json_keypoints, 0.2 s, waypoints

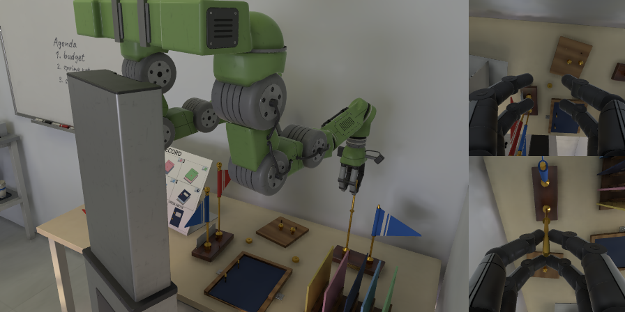R 598 -145 270, 0 0 -100, -97 -23 0, 2, tips 19 -9 147, 18 9 147, -18 4 146, -18 -7 146. L 547 195 333, 0 0 -100, 35 -94 0, 34, tips 18 25 147, 18 -25 146, -18 -25 146, -18 25 146. Base. Camera -428 -737 815, 62 70 -36, 75 -66 2
{"right": {"points": [598.3, -144.4, 390.3, 608.9, -142.4, 270.3, 587.5, -147.5, 270.3], "thumb": [18.8, -9.2, 147.1], "index": [18.4, 8.8, 147.2], "middle": [-18.4, 4.3, 146.1], "ring": [-18.4, -7.0, 146.0]}, "left": {"points": [547.4, 195.0, 453.5, 556.9, 169.4, 333.5, 537.7, 220.3, 333.5], "thumb": [18.4, 25.3, 146.7], "index": [18.4, -25.1, 146.5], "middle": [-18.4, -25.1, 146.5], "ring": [-18.4, 24.8, 146.5]}, "base": [0.0, 0.0, 0.000]}

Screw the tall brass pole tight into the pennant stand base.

{"right": {"points": [601.1, -143.0, 390.5, 611.1, -143.4, 270.5, 591.2, -144.5, 270.5], "thumb": [18.8, 0.3, 142.9], "index": [18.4, -5.2, 141.4], "middle": [-18.4, -6.2, 140.7], "ring": [-18.4, 3.1, 141.2]}, "left": {"points": [547.2, 195.2, 453.4, 556.9, 169.5, 333.5, 537.6, 220.6, 333.4], "index": [18.4, -25.4, 147.0], "middle": [-18.4, -25.4, 147.0], "ring": [-18.4, 25.4, 147.0]}, "base": [0.1, -0.1, 0.000]}
